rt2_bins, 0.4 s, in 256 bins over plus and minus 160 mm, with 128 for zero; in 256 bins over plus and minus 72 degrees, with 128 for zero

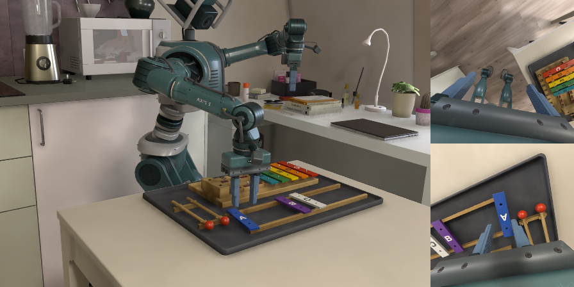R 300 -659 916, 0 1 -100, -83 -56 0, 39. L 417 2 1113, 0 0 -100, 0 -100 0, 110. Base. Camera 369 -1697 1334, -13 96 -26, 99 14 2

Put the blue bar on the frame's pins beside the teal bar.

0 128 126 118 128 128 128 165 128 128 128 128 128 128 0 128 128 128
